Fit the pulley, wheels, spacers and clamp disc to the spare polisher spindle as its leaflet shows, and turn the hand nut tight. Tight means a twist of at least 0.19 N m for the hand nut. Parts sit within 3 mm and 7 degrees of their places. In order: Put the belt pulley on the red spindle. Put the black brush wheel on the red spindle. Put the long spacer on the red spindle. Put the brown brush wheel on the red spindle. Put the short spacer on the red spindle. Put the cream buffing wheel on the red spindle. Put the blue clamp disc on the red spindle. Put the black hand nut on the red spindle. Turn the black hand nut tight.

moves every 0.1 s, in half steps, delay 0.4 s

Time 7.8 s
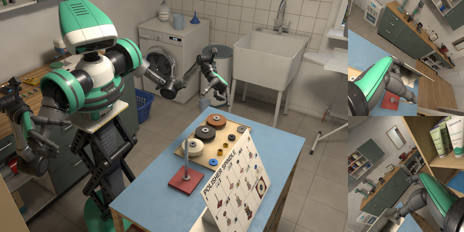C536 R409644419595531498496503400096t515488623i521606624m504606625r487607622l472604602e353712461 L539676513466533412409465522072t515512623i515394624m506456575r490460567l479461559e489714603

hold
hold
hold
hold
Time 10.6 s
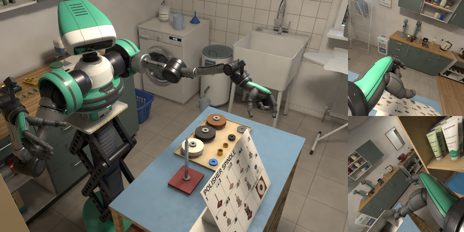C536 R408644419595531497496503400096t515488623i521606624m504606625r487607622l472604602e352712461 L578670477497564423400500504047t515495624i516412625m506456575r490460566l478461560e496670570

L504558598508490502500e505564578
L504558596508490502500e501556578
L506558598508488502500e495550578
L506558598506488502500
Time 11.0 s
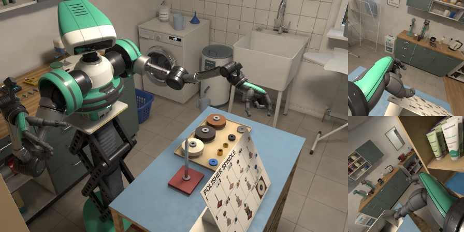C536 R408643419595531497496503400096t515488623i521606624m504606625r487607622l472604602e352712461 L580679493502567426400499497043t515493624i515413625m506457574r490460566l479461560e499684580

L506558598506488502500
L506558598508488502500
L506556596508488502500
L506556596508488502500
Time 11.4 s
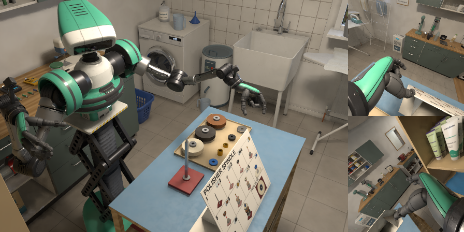C536 R408643419595531497496503400096t515488623i521606624m504606625r487607622l472604602e352712461 L581692515508571430401499487045t515494624i516413625m506456574r490460566l478461560e499698599

L506558594508488502500
L506556594508488502500
L506556596508488502500
L506558596508488502500e473512568
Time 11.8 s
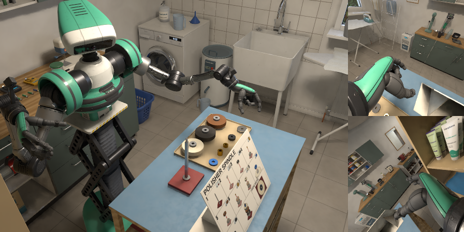C536 R408644419595531497496503400096t515488623i521606624m504606625r487607622l472604602e352712461 L583704534513574434402499479045t515494624i516413625m506456574r490460566l478461560e495705613

L506558596508488502500
L506556594506488502500
L506556594506488502500
L506554588508490500500
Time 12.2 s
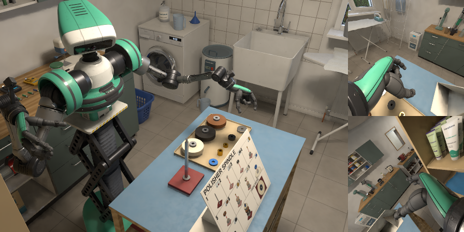C536 R408643419595531497496503400096t515488623i521606624m504606625r487607622l472604602e352712461 L584716554517578440404499471045t515494624i516413625m506456574r490460566l478461560e490709626

L505548578508490500500
L503530550
hold
hold
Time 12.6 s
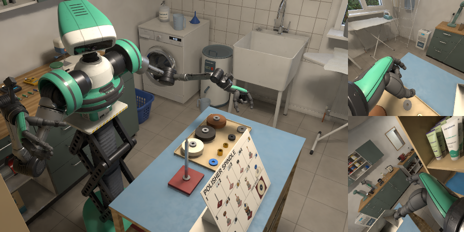C536 R408643419595531497496503400096t515488623i521606624m504606625r487607622l472604602e352712461 L586727573521581445407499463045t515494624i516413625m506456574r490460566l478461560e484710637

L500498498
hold
hold
L502516506
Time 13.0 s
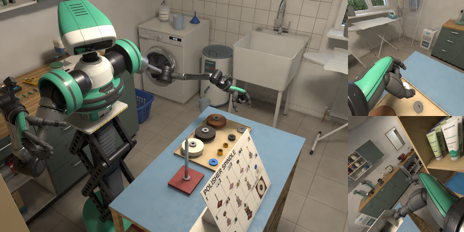C536 R408643419595531497496503400096t515488623i521606624m504606625r487607622l472604602e352712461 L586731579523582447408500461045t515494624i516413625m506456574r490460566l478461560e482710640

L504536510
L506560518
L506572522
L508584526e486512502
L508588526
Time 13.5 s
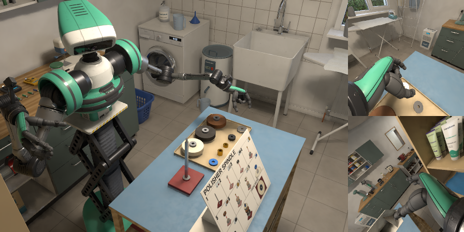C536 R408643419595531497496503400096t515488623i521606624m504606625r487607622l472604602e352712461 L586733580523582447408500461045t515494624i516413625m506456574r490460566l478461560e481711640

L508582524
L506570520
L504554518
L502542514
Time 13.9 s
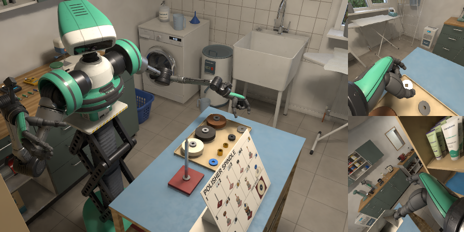C536 R408643419595531497496503400096t515488623i521606624m504606625r487607622l472604602e352712461 L588748584522582447408500461045t515494624i516413625m506456574r490460566l478461560e478714640

L502524508
hold
L500500500
hold
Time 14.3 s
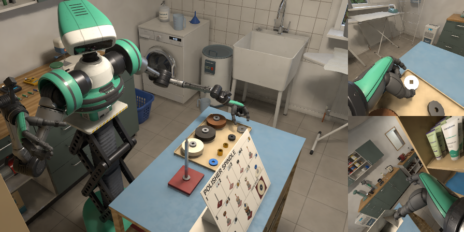C536 R408644419595531497496503400096t515488623i521606624m504606625r487607622l472604602e352712461 L589760588522582447408500461045t515494624i516413625m506456574r490460566l478461560e477715638

hold
L500502498
L502504496
L502508494
L502508492
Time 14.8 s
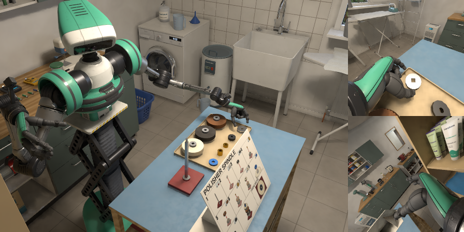C536 R408644419595531497496503400096t515488623i521606624m504606625r487607622l472604602e352712461 L589763589523582447408500461045t515494624i516413625m506456574r490460566l478461560e477716638

L502510492
L504508492
L502508494
L502508494500500502500
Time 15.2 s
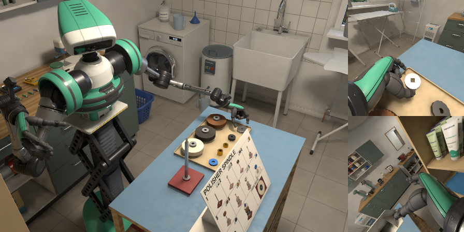C536 R408643419595531497496503400096t515488623i521606624m504606625r487607622l472604602e352712461 L589765588523582447408500461045t515494624i516413625m506456574r490460566l478461560e477717636

L502510494
L502510492
L502510492
L502510494
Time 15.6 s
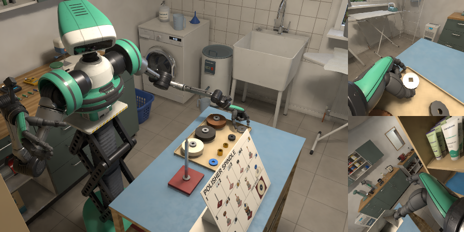C536 R408644419595531497496503400096t515488623i521606624m504606625r487607622l472604602e352712461 L590766586523582447408500461045t515494624i516413625m506456574r490460566l478461560e478717635

L502510496
L502510496
L502510498
L500512498
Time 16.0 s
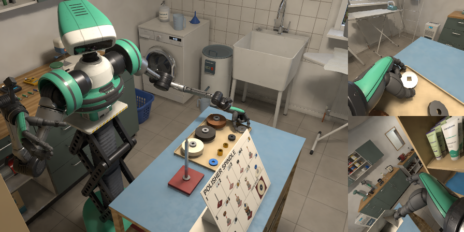C536 R408644419595531497496503400096t515488623i521606624m504606625r487607622l472604602e352712461 L590768585522582447408499461045t515494624i516413625m506456574r490460566l478461560e479717633

L500512500
L500500500i499499500
Lt499500500
hold
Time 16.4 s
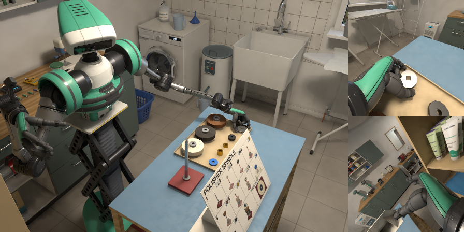C536 R408643419595531497496503400096t515488623i521606624m504606625r487607622l472604602e352712461 L590770584522582447408499461045t515494624i516413625m506456574r490460566l478461560e479718631

L500500500
hold
hold
Lt500497500i500503500
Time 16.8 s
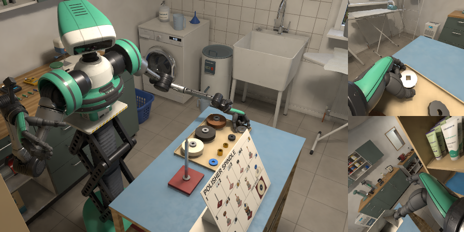C536 R408644419595531497496503400096t515488623i521606624m504606625r487607622l472604602e352712461 L590770584522582447408499461046t515495624i515412625m506456574r490460566l478461560e479718631

L500500498t500495500i500505500
hold
Lt500496500i500505500
Lt500496500i500505500
Lt500496500i500505500
Li500505500
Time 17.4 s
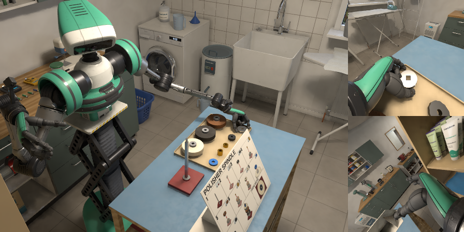C536 R408643419595531497496503400096t515488623i521606624m504606625r487607622l472604602e352712461 L590770584522582447408499461041t515491624i515415625m506456574r490460566l478461560e479718631

Lt500496500i500505500
Li500505500
Lt500498500i500502500
Lt500492499i500509499m500500498r500500498l501500498
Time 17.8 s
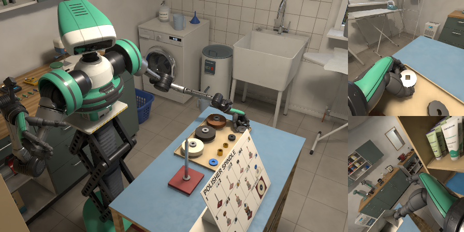C536 R408643419595531497496503400096t515488623i521606624m504606625r487607622l472604602e352712461 L590770584522582447408499461035t515488624i515420625m506456574r490460566l478461560e479718631

Lt501485498i501515498m500500497r500500497
L500498500t501483498i502517497m500500497r500500497l501500497
L500484500t501482497i502519496m500500497r500500497
L498464500m500500497r500500497l501500497
L494436494t501482497m500500497r500500497
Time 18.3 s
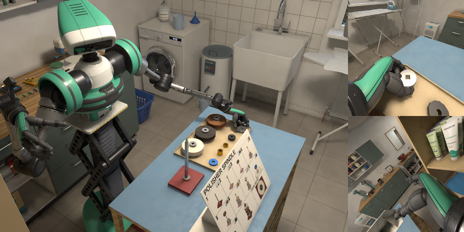C536 R408643419595531497496503400096t515488623i521606624m504606625r487607622l472604602e352712461 L590770584522582447408499461032t515486624i515422625m506456573r490460565l479461559e479718631

L484422482500504500500m500500497r500500497l500499498
L465422457500510500500m500500497r500499497l500500498
L447434435500516500500
L437444423500518500500m500500497r500499498l500499498
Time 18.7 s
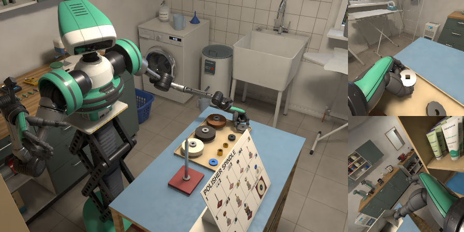C536 R408644419595531497496503400096t515488623i521606624m504606625r487607622l472604602e352712461 L590764584522582447408499461030t515485624i515424625m506456568r490460561l479461555e479717633

L437446419500520500500
L435448417500520500500e500498504
L435448417500520500500m500499499r500499499l500499499
L435446419500520500500
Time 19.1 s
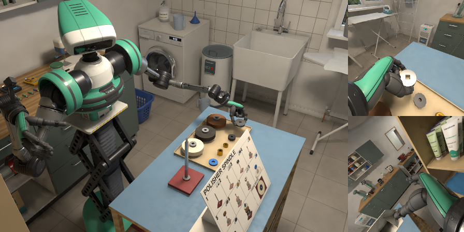C536 R408643419595531497496503400096t515488623i521606624m504606625r487607622l472604602e352712461 L581750573518582446405500468030t515485624i515424625m506456565r490459558l479460553e477717637

L433446419500520502500
L435446419500520502500t502482497r499499499
L435448419500520502500
L435448419500520500500
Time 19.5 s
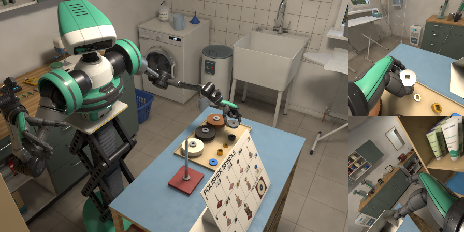C536 R408644419595531497496503400096t515488623i521606624m504606625r487607622l472604602e352712461 L570741559512582444402500479030t515485624i515424625m506456563r490459557l478459552e477717637

L435448419500518500500
L437446419498518500500e523496460
L435446419498520500500
L435446421500520500500
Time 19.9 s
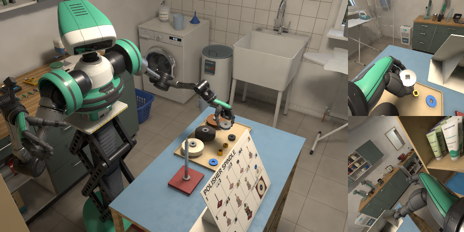C536 R408643419595531497496503400096t515488623i521606624m504606625r487607622l472604602e352712461 L556731542504582443400499492030t515485624i515424625m506455563r490458556l478458551e479717633

L435448421500520500500
L437446419500518502500
L437448421500518502500
L441450427500516500500
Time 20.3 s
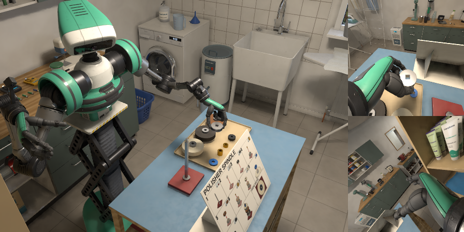C536 R408644419595531497496503400096t515488623i521606624m504606625r487607622l472604602e352712461 L543720526497582443400500505030t515485624i515424625m506455563r490458556l478458551e482717625

L447456435500516500500
L459464447500514500500
L469474459500510500500
L482484478
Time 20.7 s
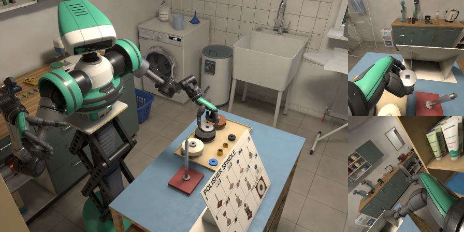C536 R408644419595531497496503400096t515488623i521606624m504606625r487607622l472604602e352712461 L529709509489582444402500519030t515485624i515424625m506455563r490458556l478458551e487716609

hold
hold
hold
hold
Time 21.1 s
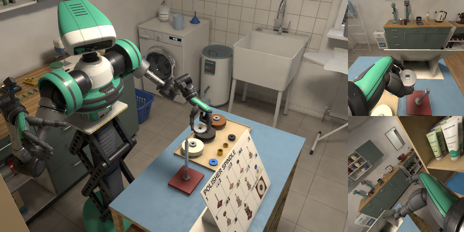C536 R408644419595531497496503400096t515488623i521606624m504606625r487607622l472604602e352712461 L522703500485582445403500526030t515485624i515424625m506455563r490458556l478458551e489713601

L476500486498500500500
L453498469
L443498463498500498500
L451496467498500496500e494502480
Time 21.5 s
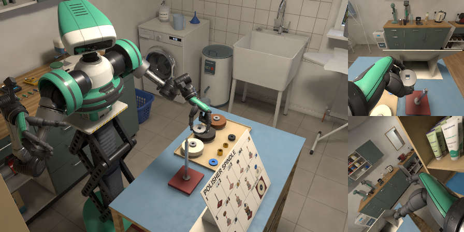C536 R408643419595531497496503400096t515488623i521606624m504606625r487607622l472604602e352712461 L522703500485582445403500525030t515485624i515424625m506455563r490458556l478458551e489713601

L462500475498500498500
L470500481
L482506490
L492512496
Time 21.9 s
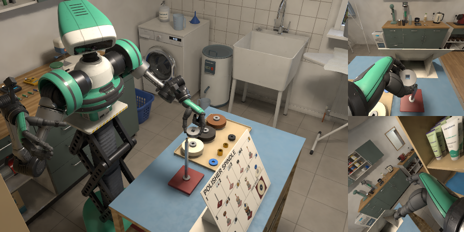C536 R408644419595531497496503400096t515488623i521606624m504606625r487607622l472604602e352712461 L512703494486582444403501525030t515485624i515424625m506455563r490458556l478458551e487715596

L498510500
hold
hold
hold
